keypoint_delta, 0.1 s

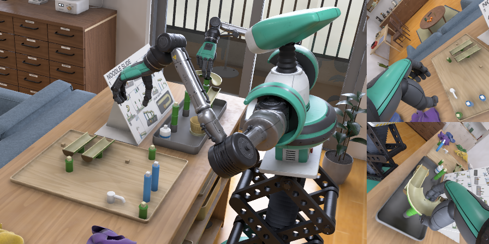R 178 804 1964, 2 100 -3, -30 -2 -95, 32, tips 15 23 124, 23 70 125, 6 70 125, -10 42 56, -22 42 51. L -89 605 1244, 0 100 1, 95 0 -32, 50, tips 15 -14 124, 21 -79 126, 4 -80 125, -12 -80 122, -27 -82 109. Base. Camera 975, 4 47 88, 100 -9 0

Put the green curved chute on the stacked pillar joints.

R500508500495500486504501514t502525493i500486497m499488495r500500500l501500501 L500500500504500498496500501t500501500i500500500m500500500r500500500 B500500500
